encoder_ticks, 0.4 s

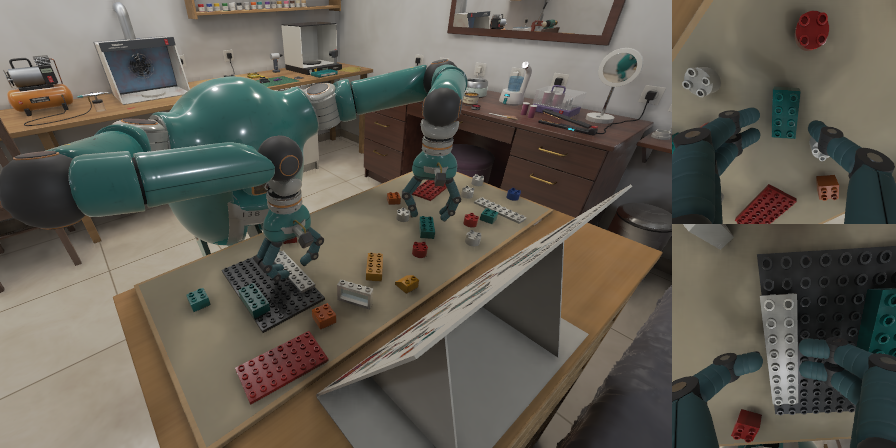R joints 121 60 -80 119 -80 85 -2, 423 -90 881, 0 -1 -100, -4 -100 1, 32, tips 0 -28 130, 12 21 131, -12 21 131. L joints 114 81 -74 112 -79 90 -78, 484 244 913, 2 2 -100, -72 -69 -3, 48, tips 0 33 146, 12 -32 147, -12 -32 147. Torso joints 371. Base. Camera 886 -332 1334, -66 50 -56, 62 79 -2
3420,2730,1140,3405,1139,3014,2023,32,0,-28,130,12,21,131,-12,21,131,3350,2970,1201,3326,1150,3072,1155,48,0,33,146,12,-32,147,-12,-32,147,371,0,0,2048

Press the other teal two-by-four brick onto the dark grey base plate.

3401,2740,1209,3421,1203,2994,1813,34,0,-26,130,12,25,131,-12,25,131,3350,2970,1201,3326,1150,3072,1155,48,0,33,146,12,-32,147,-12,-32,147,371,0,0,2048
